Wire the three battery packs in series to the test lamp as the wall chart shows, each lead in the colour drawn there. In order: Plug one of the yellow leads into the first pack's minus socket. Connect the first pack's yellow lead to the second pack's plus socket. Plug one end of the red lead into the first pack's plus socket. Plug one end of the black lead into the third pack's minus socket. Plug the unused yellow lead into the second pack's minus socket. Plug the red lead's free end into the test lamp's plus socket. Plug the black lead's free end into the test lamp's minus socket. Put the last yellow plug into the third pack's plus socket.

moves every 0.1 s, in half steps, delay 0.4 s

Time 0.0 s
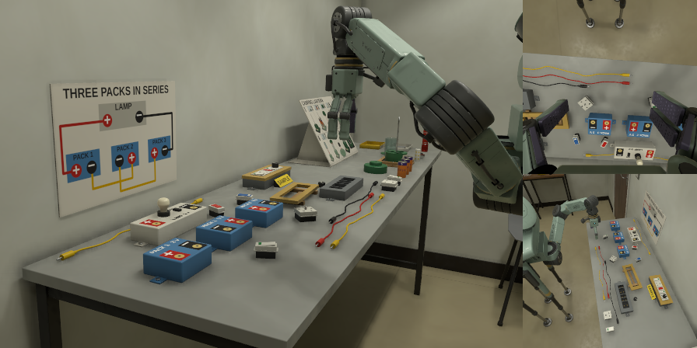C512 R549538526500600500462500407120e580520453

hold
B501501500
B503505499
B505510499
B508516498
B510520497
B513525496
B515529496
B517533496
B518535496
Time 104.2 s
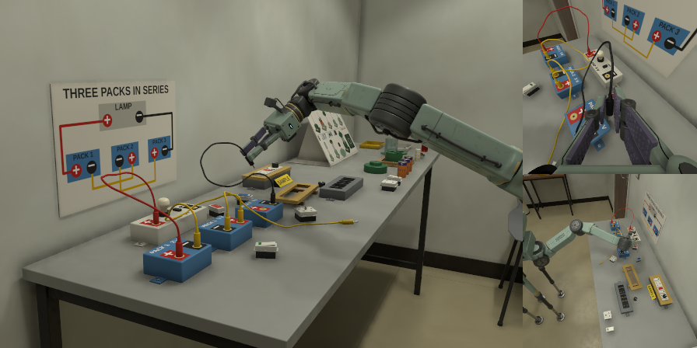C512 R493557570430559460450498586012e574523512

R432560456483496530500
R454564469486498521500
R476552485493500510500
R492536496498502504500
R500520500
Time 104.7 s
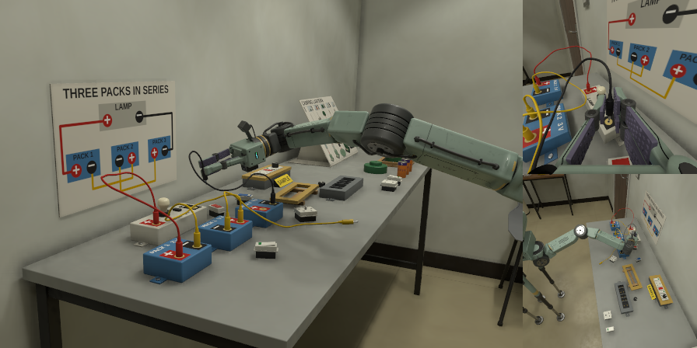C512 R467566553419523446444497583012e570534514

R500508500
hold
hold
hold
R500502500
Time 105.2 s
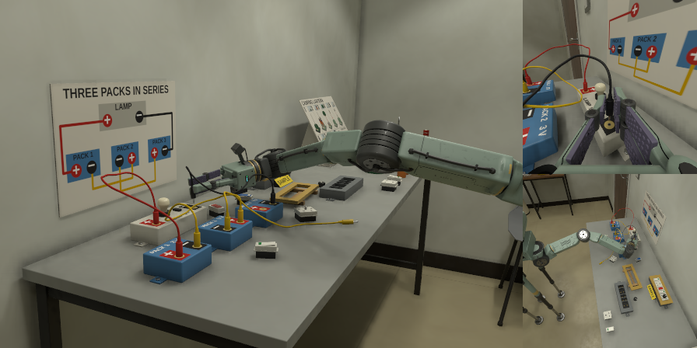C512 R463576550417514446445497583012e567543515

R500504500
R500508500
R500512500
R500512500498498501500
R500512500
R501512502500500500500
R501512502
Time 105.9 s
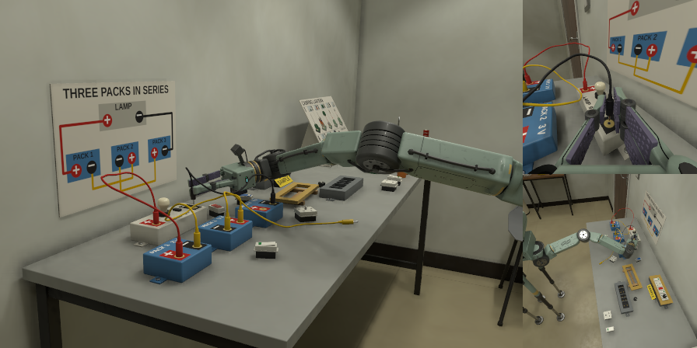C512 R463576550417514446445497583012e567543515

R501512502
R502516503
R502518503
R502520503
R501522502
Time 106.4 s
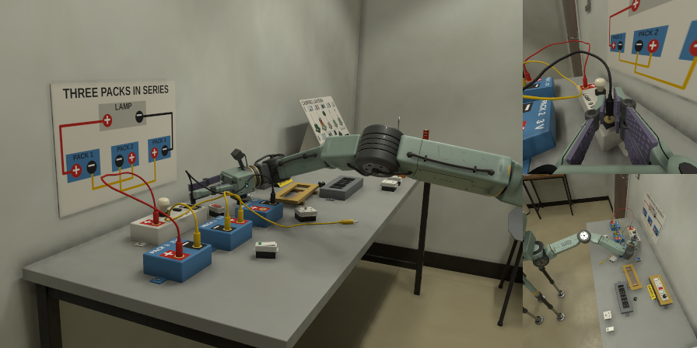C512 R463579550418513445444497583012e567545516

R501526502
R501530502
R501534502
R501538502
R500542503
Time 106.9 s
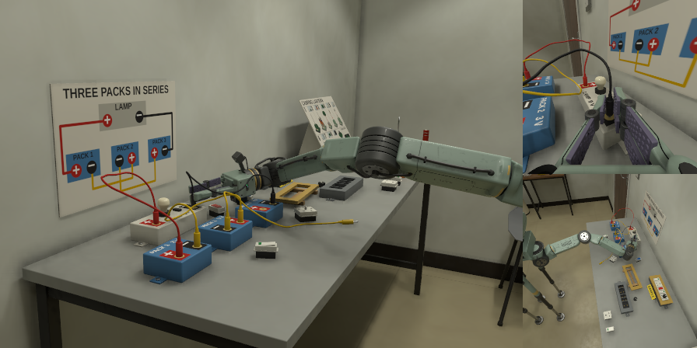C512 R463581550417512445444497583012e567547517

R498506501500500497500
hold
hold
hold
R500498500498500504500
